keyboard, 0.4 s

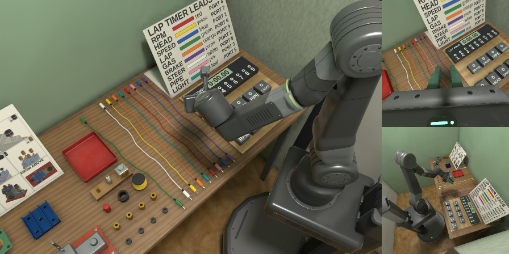R 30 787 637, -15 71 69, 98 0 21, 20. Base. Camera 1042, 1 83 56, 100 -1 0

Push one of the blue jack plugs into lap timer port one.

> a49 f31 w24 i2 q2 l1 z3
